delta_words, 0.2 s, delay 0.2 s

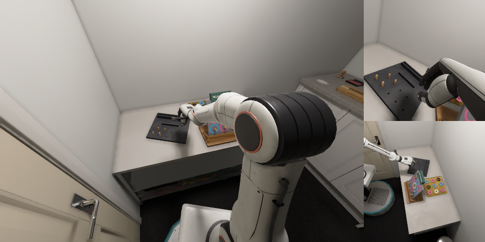R 0 628 628, -17 97 19, -12 -21 97, 16, tips 21 48 176, 34 85 178, 9 85 178, -14 57 94, -30 55 84. Base. Head 8 45. Camera 799, 0 70 71, 100 0 0

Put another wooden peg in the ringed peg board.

R left 23 down 8 away 10 tipnear 3 cw 1 tipright 2t500500500r500500500l500500499 B500500500
